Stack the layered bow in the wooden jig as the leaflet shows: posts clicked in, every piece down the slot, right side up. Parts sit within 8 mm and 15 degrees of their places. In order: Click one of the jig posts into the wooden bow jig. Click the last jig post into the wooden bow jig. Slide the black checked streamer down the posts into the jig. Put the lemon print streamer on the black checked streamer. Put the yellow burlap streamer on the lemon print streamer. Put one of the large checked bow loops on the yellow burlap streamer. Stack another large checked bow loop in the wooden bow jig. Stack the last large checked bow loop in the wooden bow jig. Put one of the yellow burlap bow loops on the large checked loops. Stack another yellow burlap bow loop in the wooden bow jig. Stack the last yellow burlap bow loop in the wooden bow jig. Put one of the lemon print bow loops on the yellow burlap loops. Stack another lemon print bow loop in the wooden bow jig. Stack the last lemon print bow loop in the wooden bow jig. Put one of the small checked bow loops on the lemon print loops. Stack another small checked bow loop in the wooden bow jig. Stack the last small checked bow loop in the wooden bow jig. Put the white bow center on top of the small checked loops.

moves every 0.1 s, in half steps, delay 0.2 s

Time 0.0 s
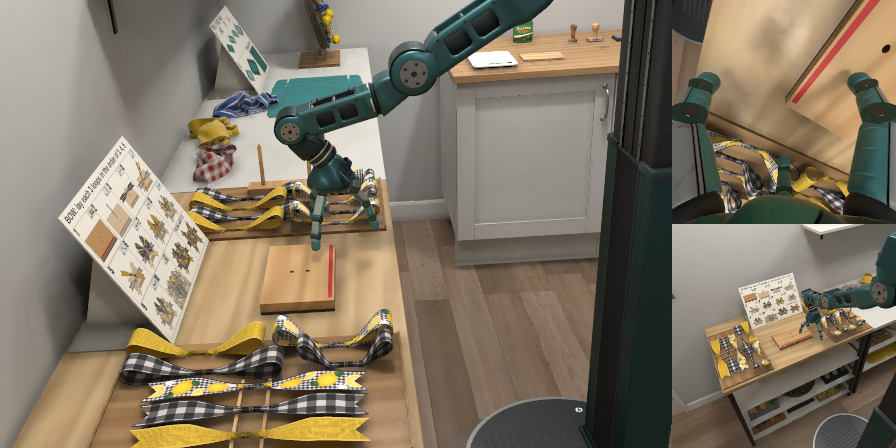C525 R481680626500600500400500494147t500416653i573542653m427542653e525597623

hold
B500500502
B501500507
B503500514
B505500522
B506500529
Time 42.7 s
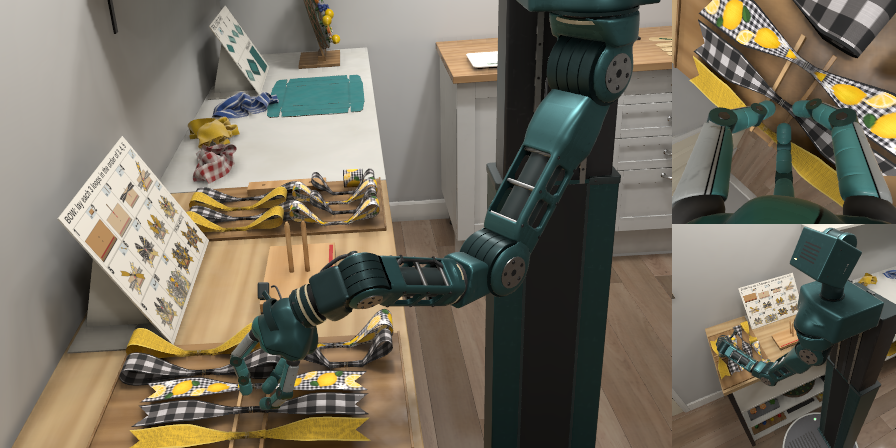C525 R454683490458591501591542500024t500479653i518510652m483510653e547654527

Rt500506500i496498500m505497500
Rt500506500i496498500m505497500
Rt500506500i496498500m505497500
Rt500506500i496497500m505497500
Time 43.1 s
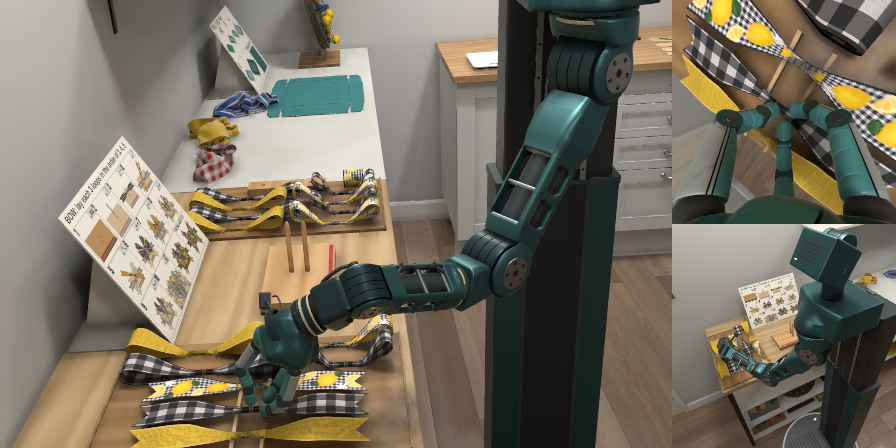C525 R454686490457590501590543500013t500485653i514508652m487507653e548654527

Rt500506500i495497500m506497500
Rt500502498i497498498m504497497
R500502500t500507495i488493493m513493492
Rt500514490i480488485m521488483
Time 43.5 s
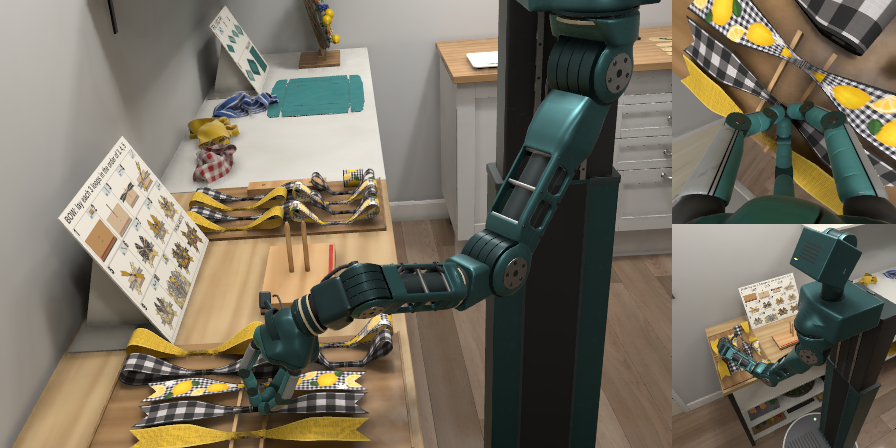C525 R454686490457590501590543500004t500493653i512507654m491505654e548654527

Rt500518488i473485480m528484478
hold
R500496500t500512492i473485480m528484478
R500488500
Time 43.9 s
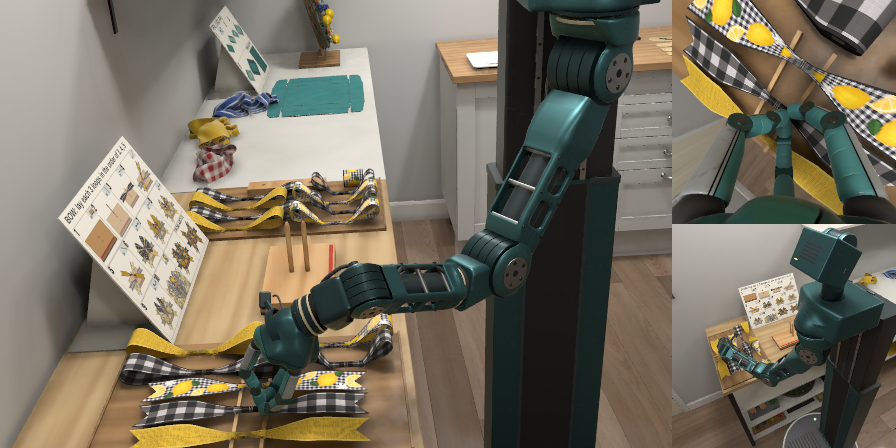C525 R454686490457590501590543500000t500499648i511507653m491505654e548654527

R500472498
R500456498
R500448502500502500500
R497446506
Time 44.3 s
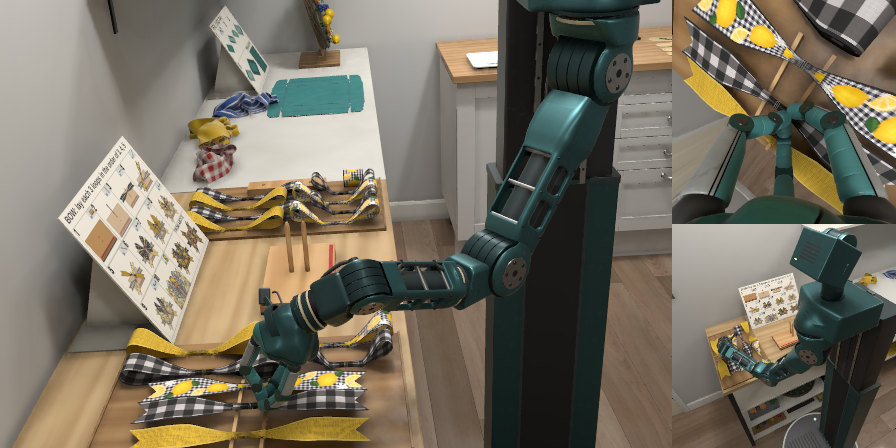C525 R454684490457591501591543500000t500501647i511507653m491505654e547654527

R493454519500508498500
R486466540503516496500
R480476562503524496500
R480484578503528496500
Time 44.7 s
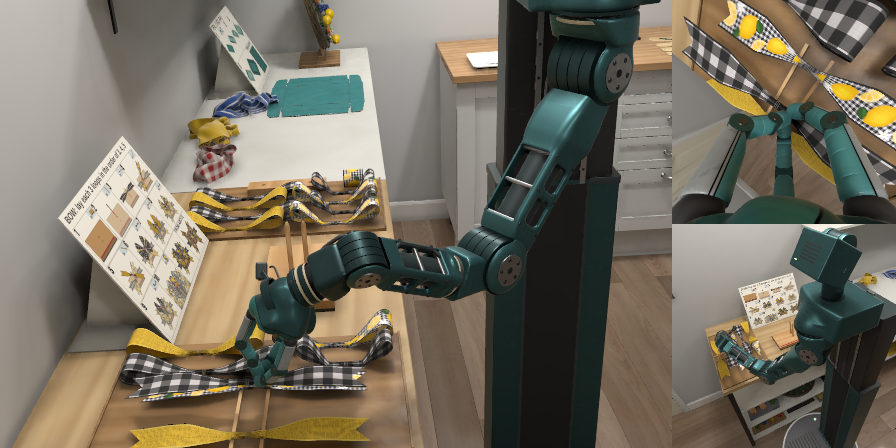C525 R454673492458591502591542497000t500501647i511507653m491505654e545651526

R480484586503532496500
R482484588503534496500
R484484589505534497500
R488484587504534499500
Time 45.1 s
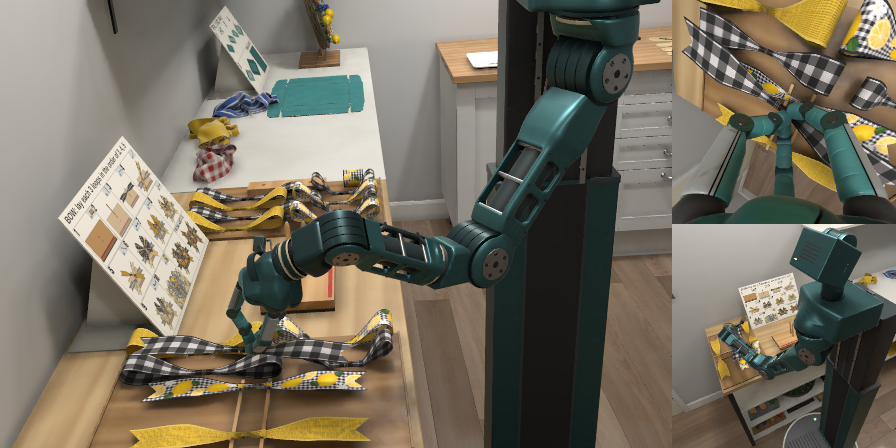C525 R450669508462592511590540480000t500501647i511507653m491505654e540649528

R493482584502534498500
R497482585502536498500
R501482585502536498500
R503480583502536498500
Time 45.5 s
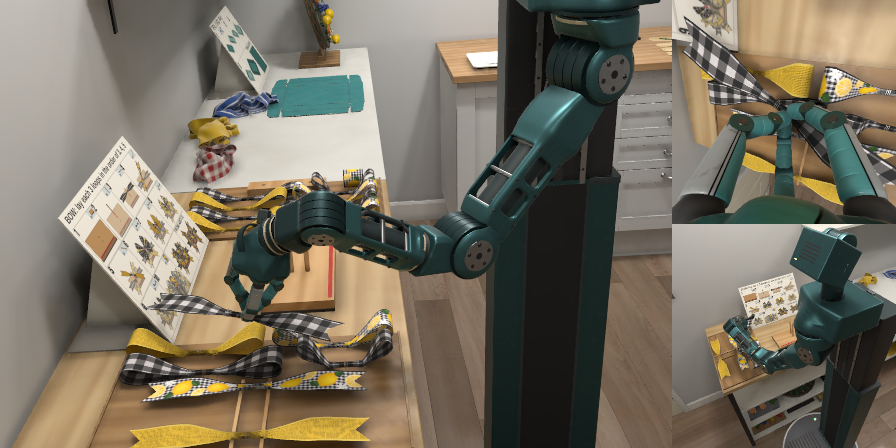C525 R447665526467592522583539459000t500501647i511507653m491505654e535647532

R505480582502536500500
R507480582502536500500
R512480581502536500500
R514478579502536500500
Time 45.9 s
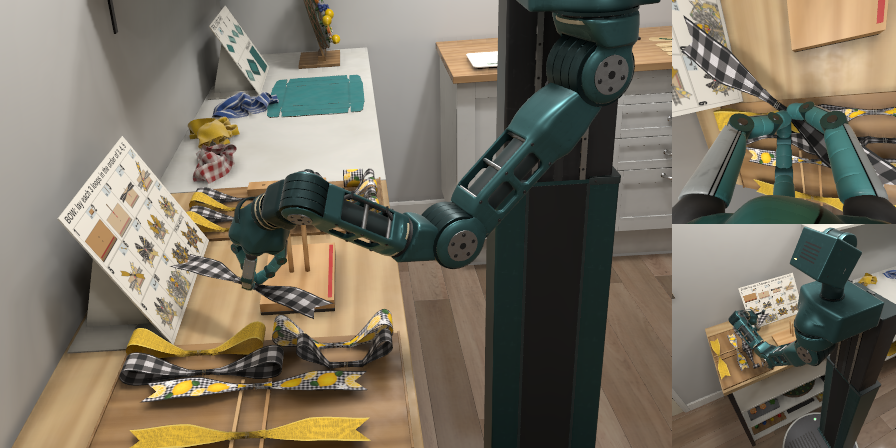C525 R448661545475592530569539439000t500501647i511507653m491505654e531644536

R517478575502536500500
R519478574502536502500
R523478572502536502500
R525478571502538502500
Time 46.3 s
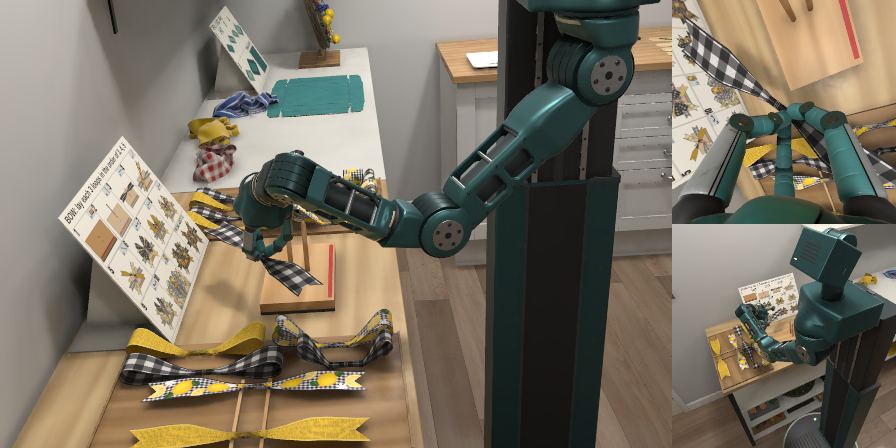C525 R451657562483592536551540423000t500501647i511507653m491505654e526641541

R526478569502538502500
R528480565501536504500
R529490561501536504500
R528510557501534504500
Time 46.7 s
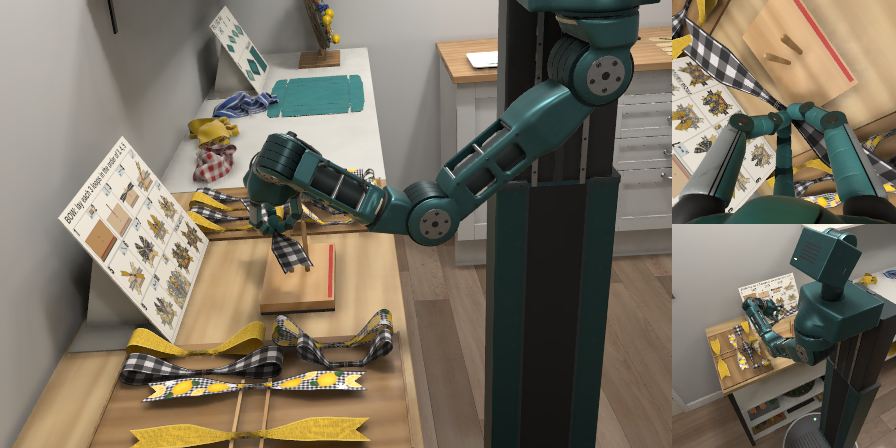C525 R456652577492591540527541413000t500501647i511507653m491505654e523638547

R523518546502528502500
R518512529502520500500
R510502516502510500500
hold
